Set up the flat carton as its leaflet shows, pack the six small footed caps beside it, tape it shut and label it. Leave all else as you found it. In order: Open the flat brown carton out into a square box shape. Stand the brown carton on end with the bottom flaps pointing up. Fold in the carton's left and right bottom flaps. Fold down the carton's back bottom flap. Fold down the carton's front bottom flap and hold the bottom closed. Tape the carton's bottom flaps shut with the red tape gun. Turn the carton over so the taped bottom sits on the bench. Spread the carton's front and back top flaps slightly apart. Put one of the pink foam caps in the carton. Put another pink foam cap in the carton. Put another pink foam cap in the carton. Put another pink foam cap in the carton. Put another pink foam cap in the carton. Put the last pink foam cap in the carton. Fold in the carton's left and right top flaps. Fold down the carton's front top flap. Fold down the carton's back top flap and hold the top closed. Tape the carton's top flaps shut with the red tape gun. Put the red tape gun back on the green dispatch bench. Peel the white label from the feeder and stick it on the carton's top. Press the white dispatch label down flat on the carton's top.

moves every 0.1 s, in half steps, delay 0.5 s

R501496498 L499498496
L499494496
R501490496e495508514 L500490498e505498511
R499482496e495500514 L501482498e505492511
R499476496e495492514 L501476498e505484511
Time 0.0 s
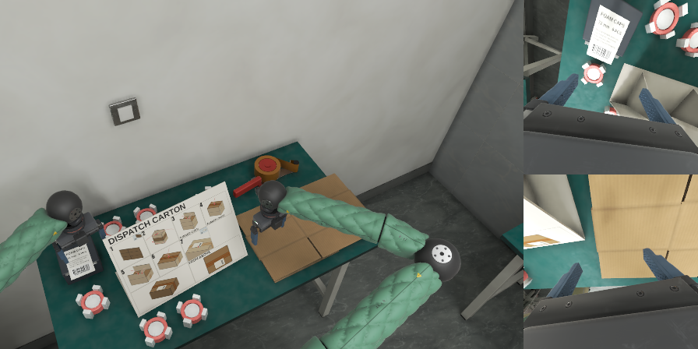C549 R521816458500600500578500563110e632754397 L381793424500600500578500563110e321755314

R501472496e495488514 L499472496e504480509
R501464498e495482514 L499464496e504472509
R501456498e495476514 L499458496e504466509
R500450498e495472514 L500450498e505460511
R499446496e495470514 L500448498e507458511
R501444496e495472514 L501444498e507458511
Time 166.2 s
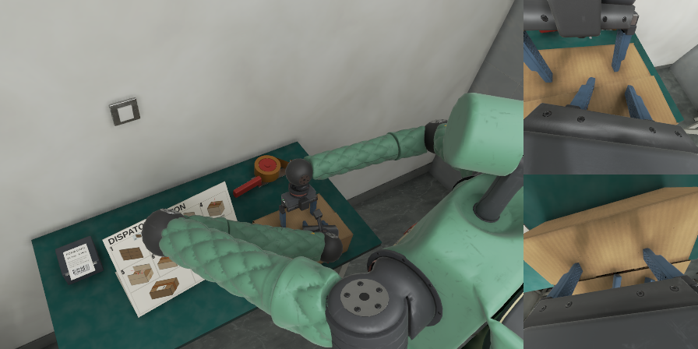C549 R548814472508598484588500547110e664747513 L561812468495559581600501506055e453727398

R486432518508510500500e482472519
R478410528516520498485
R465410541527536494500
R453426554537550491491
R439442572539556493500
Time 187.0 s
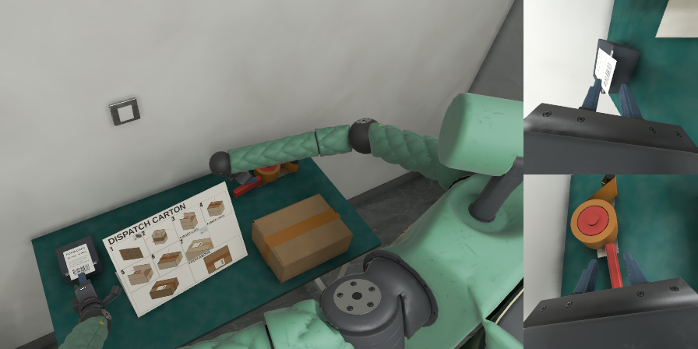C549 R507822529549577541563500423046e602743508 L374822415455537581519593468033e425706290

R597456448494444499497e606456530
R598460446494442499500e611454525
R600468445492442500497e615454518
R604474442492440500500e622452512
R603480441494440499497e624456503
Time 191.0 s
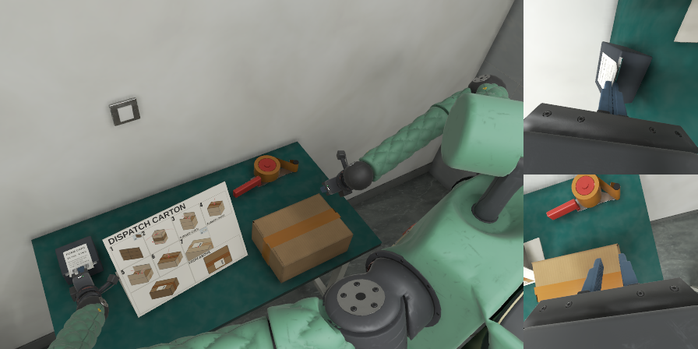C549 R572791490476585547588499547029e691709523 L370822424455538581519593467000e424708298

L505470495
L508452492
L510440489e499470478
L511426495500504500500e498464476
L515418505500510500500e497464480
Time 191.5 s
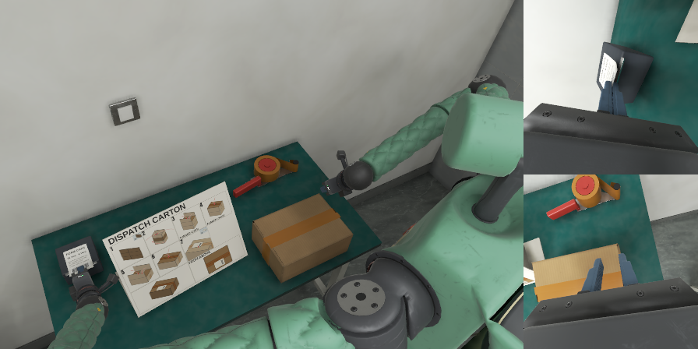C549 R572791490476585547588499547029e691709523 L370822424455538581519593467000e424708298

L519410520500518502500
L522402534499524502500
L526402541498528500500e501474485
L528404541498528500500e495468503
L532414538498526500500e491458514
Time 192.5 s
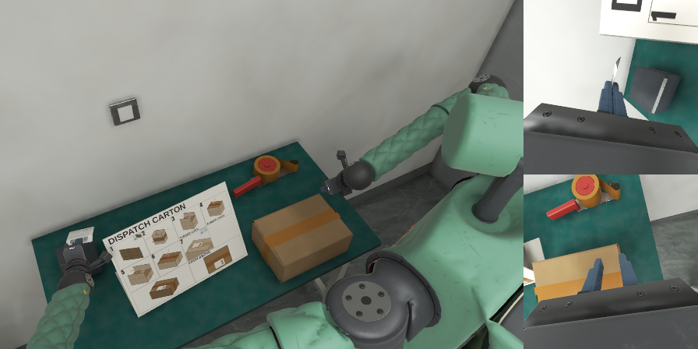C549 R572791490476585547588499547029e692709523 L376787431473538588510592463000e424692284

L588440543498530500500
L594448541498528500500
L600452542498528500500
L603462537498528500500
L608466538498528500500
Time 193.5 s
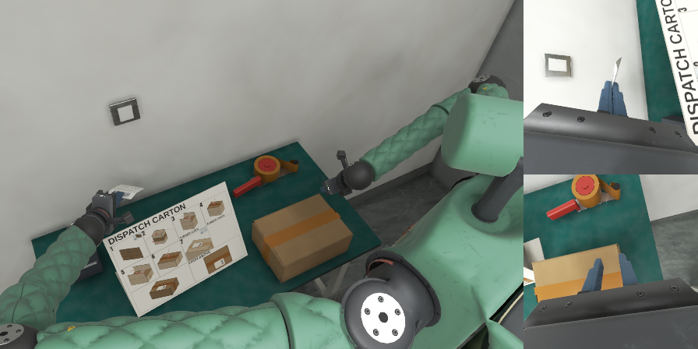C549 R572791490476585547588499547029e692709523 L412755452516541590491591460000e421660299

L615502526498522500500e498498577
L612506523498522500500e498502570
L611508519500522500500e501500582
L613514518500522500500e503498590
L613518518500522500500e505504591
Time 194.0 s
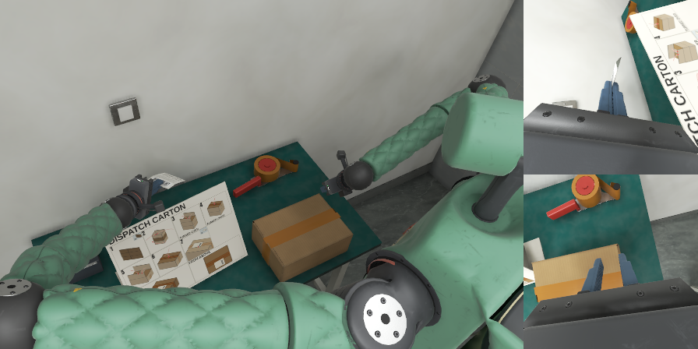C549 R572791490475585547588499547029e691709523 L440752460536542583482591462000e420653312

L610524515498522500500e506518587
L606526514498520500500
L607530509498520500500
L607534508500520500500
L604538506500518500500
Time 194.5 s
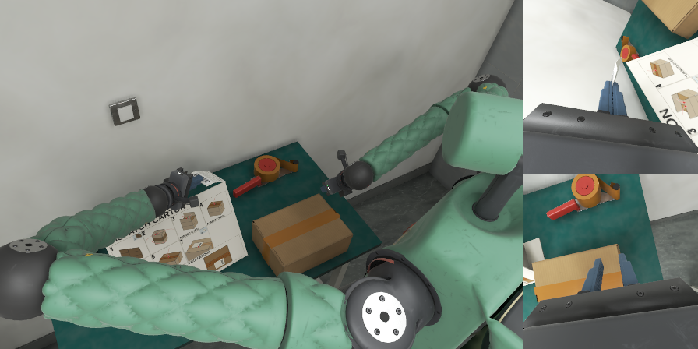C549 R572791490475585547588500547029e691708523 L469755466552543574474590466000e420651328

L602542505500518500500e514544583
L602540505500518500500e518544586
L602542505498518500500e524540591
L604542506498520500500e529538596
L602542505500520500500e533536595
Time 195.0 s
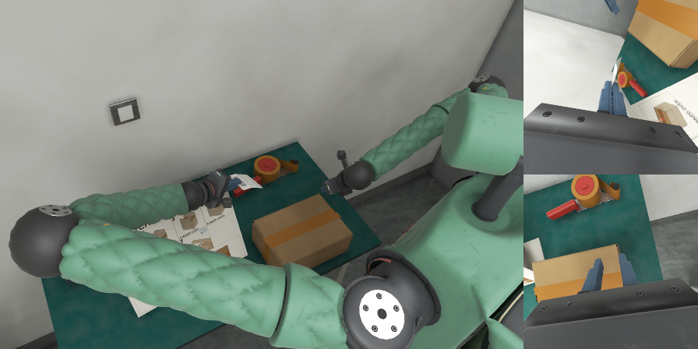C549 R572791490475585547588500547029e692709523 L498763470564544562468590470000e422657347

L591546503500516500500e532544585
L570550502500512500500
L543552498500508500500
L518548496
L503534495
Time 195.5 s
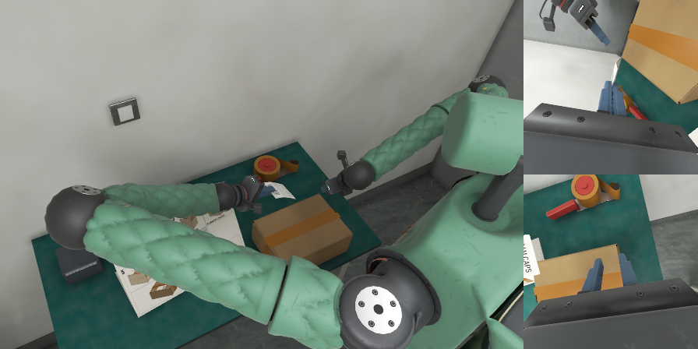C549 R572791490475585547588500547029e692709523 L525775472574545550463589475000e426668368

hold
L499500496
hold
hold
hold
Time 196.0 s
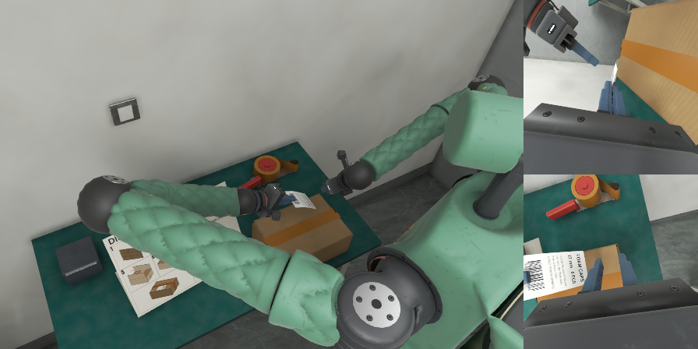C549 R572791490475585546588500547029e691709523 L541788474579545542460589479000e432680382

hold
L495500497
L495502497
L497500497
hold
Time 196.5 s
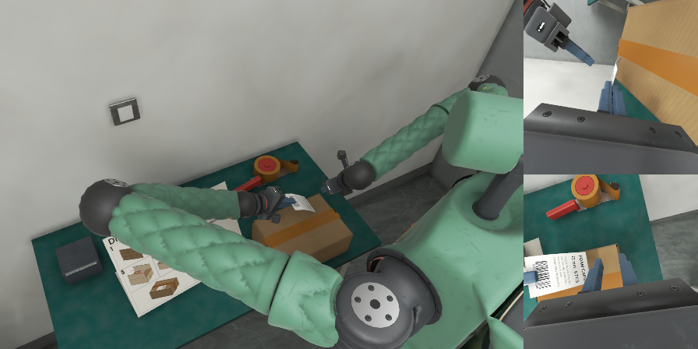C549 R572791490475585547588500547029e691709523 L541790473579545542460589479000e432681382

hold
hold
L501512496
R497500497 L501528496
R485508489 L499540496e510532516
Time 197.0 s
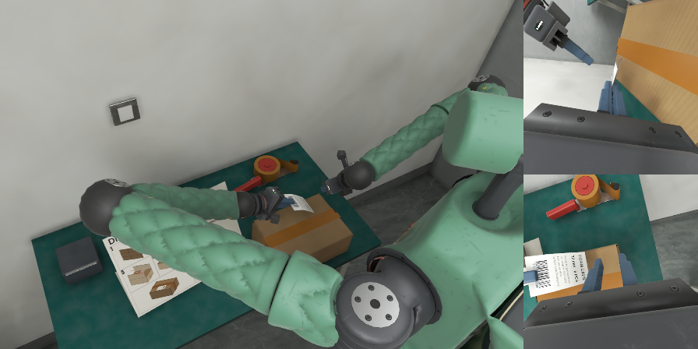C549 R572791490475585547588500547029e691709523 L541791474579545542460589479000e432681382

R466520479 L497542497500500502500e510532514
R440540465 L492536494496500507500e511510520
R421554455 L486528491493500514500
R419560452e387566502 L486526491492500516500
R430560457e403558496 L489526490492500516500
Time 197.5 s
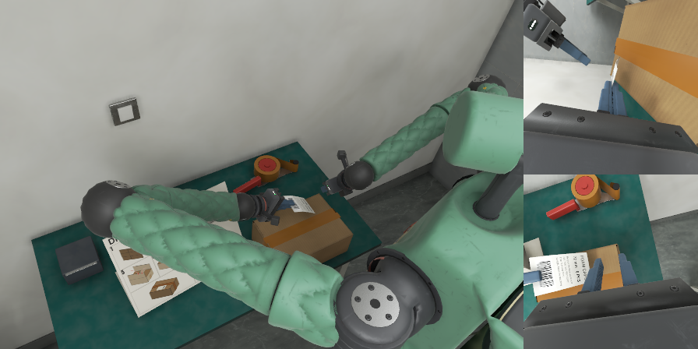C549 R572791490475585547588500547029e691709523 L541794473579545542460589479000e433684382

R454552470e433544493 L494528491492500516500
R482540486e470528493 L497526495492500516500
R497520495 L499518496493500514500
R501508498 L501514496
R500506498
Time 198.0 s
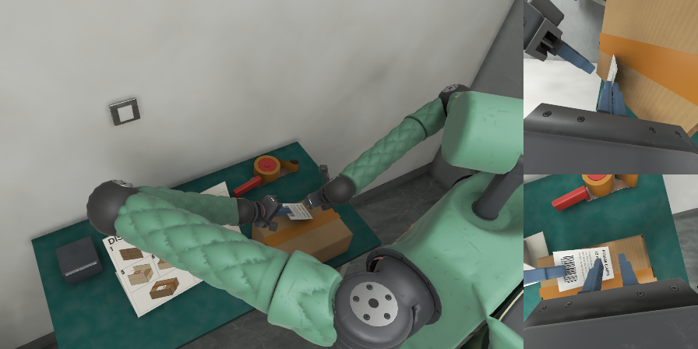C549 R557802482476585547588499547029e670722524 L538803472575553540453585475000e435685386

R499512496 L497502497500500500510
R497510497
R499510496 L497496497
L495494495
L492490494
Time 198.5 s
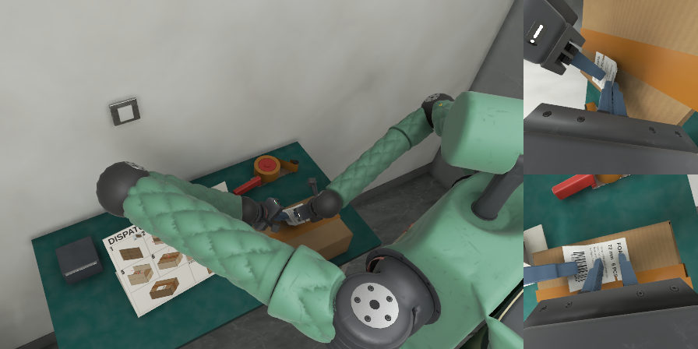C549 R550812478475585547588500547029e661729523 L537810471568564536444577470000e439680393

R501508498 L483482490
L476474485500500500506
L469468481
R501506498 L465464475500502500519
R499496496 L459456473
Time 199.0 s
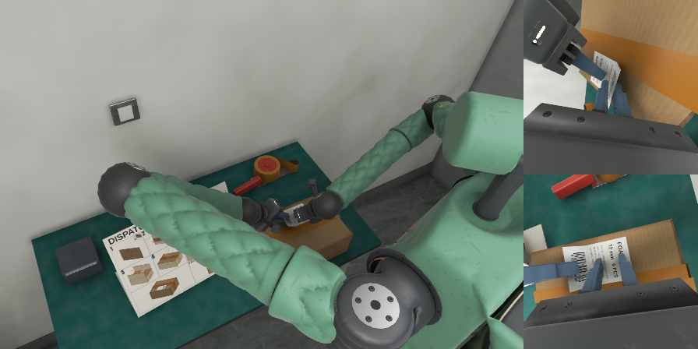C549 R550813478475585547588500547029e661730523 L537810471568564536444577470010e439681393

R495482495 L452452472500500500520e490442476
R483472488 L447446469e492438473
R473474480 L447448467500500500511e487442464
R465490475 L456454471e487462464
R466508477 L468468479e492480475
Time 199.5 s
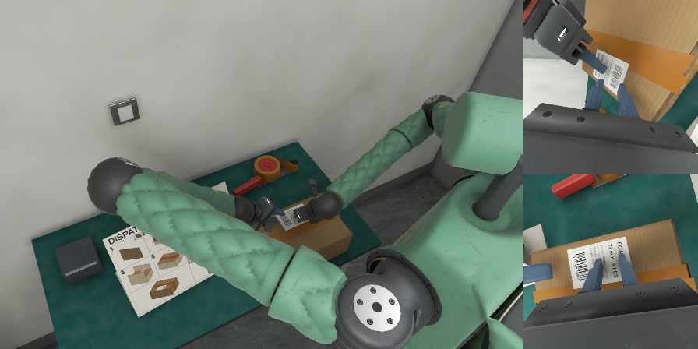C549 R550813478475585547588500547029e661730523 L530804468568564536444577470035e436672389

R476520485 L483482490e499490494
R491524496 L497494495e501500504
R500518500
R504510499 L504498499
hold
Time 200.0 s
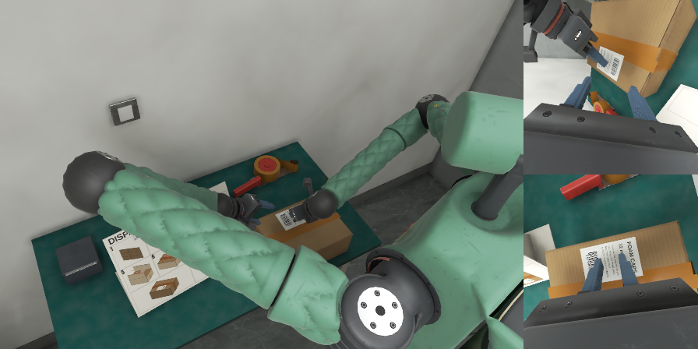C549 R545810476475585547588500547029e655730523 L517792461568564536444577470066e432658378

R503504497500500500500 L501496498500498500511
R503488497e495492505 L504484491500488500500
R506468499500500498511e498480509 L510468481500476500533e480510449
R515444505e513468513 L514456472500466500500e466528418
R529434510e532460515 L517448467500460500500e456564383
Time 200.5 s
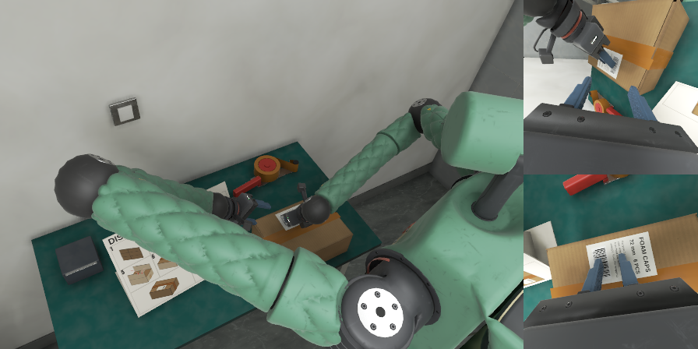C549 R541813474475585547588500547029e651733522 L515790460568564536443577470066e431656375

R544430520500500500521e551452517 L518448463500458500511e456598360
R561428533e577442514 L516452465500462500500e468614366
R578426541500500500522e599434509 L509464475502470500500e485594403
R585426546e610430503 L504482491e497546460
R587430547500500500521e612432494 L504496499500496500500
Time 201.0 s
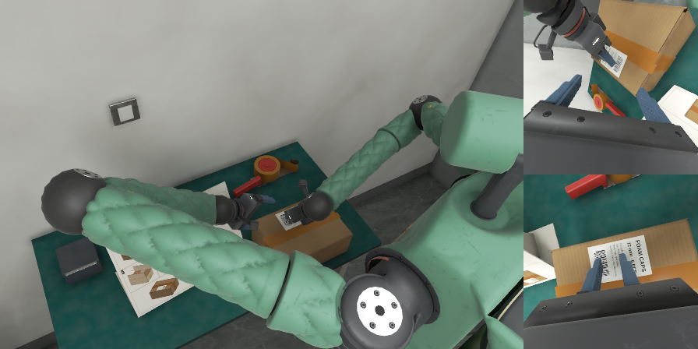C549 R543808475476585547588499547040e652730523 L517784457561564546449577461099e426658364

R588430549e618430486
R578434541500500500508e605434481
R556450528
R534468514
R513484503
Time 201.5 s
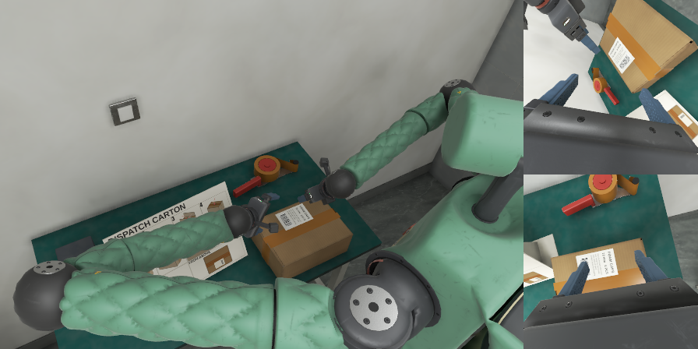C549 R559789483475585547588500547082e675714526 L519774450546564561461577449110e419681334

hold
hold
hold
hold
hold
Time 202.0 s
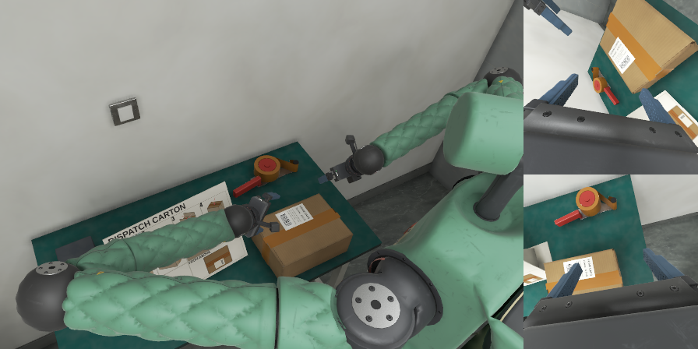C549 R577775492475585546588500548110e700700521 L520774450546565561461576448110e419682333

R499496496
L503498495
hold
L501498498
hold
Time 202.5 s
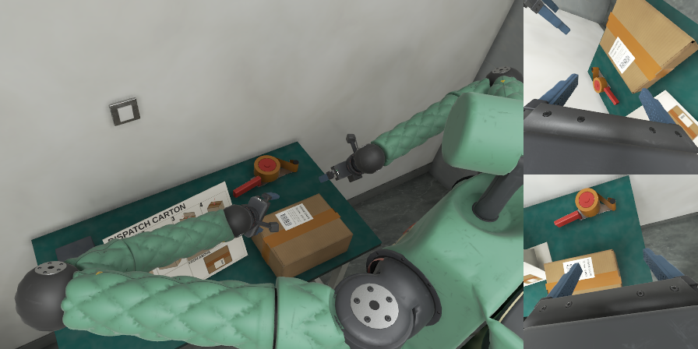C549 R577775493475585547588500547110e701700521 L519775451546564561461576448110e419682334

hold
hold
hold
hold
hold
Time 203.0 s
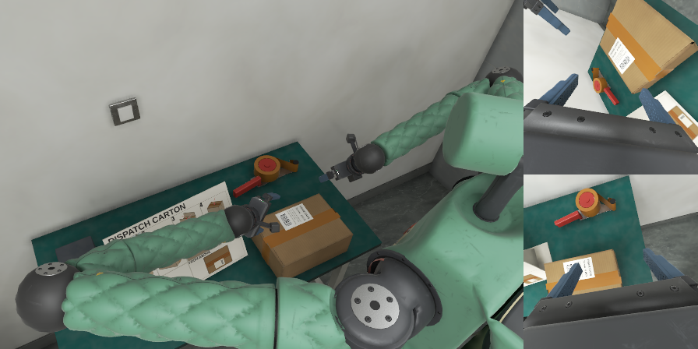C549 R577774493475585547588500547110e700700521 L520775450546564561461576448110e419682334

hold
hold
hold
hold
hold
